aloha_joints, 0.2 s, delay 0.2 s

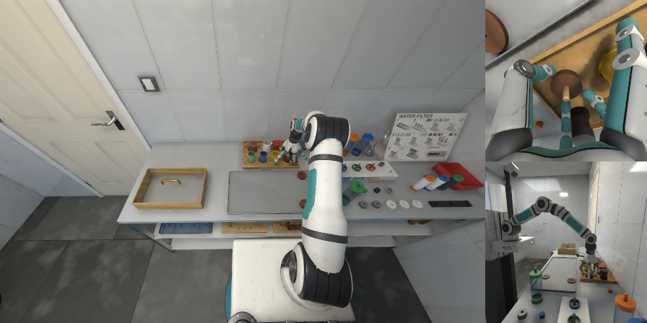R joints 10 55 74 0 51 -20, 701 -116 35, 0 0 -100, 99 17 0, 62, tips 0 -39 146, 101 -33 138, 23 31 146, -23 31 147, -103 -34 137. Torso joints 699. Base. Camera 20 185 820, 64 -1 -77, -1 -100 0
[0.180, 0.965, 1.293, -0.001, 0.883, -0.350, 0.39, 0.000, -0.039, 0.146, 0.101, -0.033, 0.138, 0.023, 0.031, 0.146, -0.023, 0.031, 0.147, -0.103, -0.034, 0.137, 0.699, 0.000, 0.000, 0.000]

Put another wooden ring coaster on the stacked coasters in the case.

[0.180, 0.951, 1.302, -0.001, 0.888, -0.350, 0.41, 0.000, -0.041, 0.147, 0.111, -0.036, 0.130, 0.024, 0.032, 0.146, -0.024, 0.033, 0.147, -0.112, -0.037, 0.129, 0.699, 0.000, 0.000, 0.000]
